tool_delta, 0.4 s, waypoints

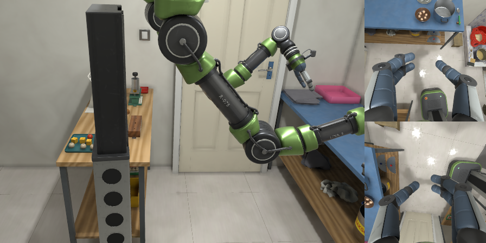R 640 561 841, 0 100 0, -94 0 -33, 23, tips 0 -21 145, 12 20 146, -12 20 146. L 551 410 1286, 58 82 0, 0 0 -100, 42, tips 0 30 145, 12 -29 147, -12 -29 147. Base. Camera 904, 2 42 91, 100 -4 0

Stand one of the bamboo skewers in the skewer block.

R501499501500500500501t500500500i500500500m500500500 L501500501500500500501t500500501i500499500m500499500 B529468581
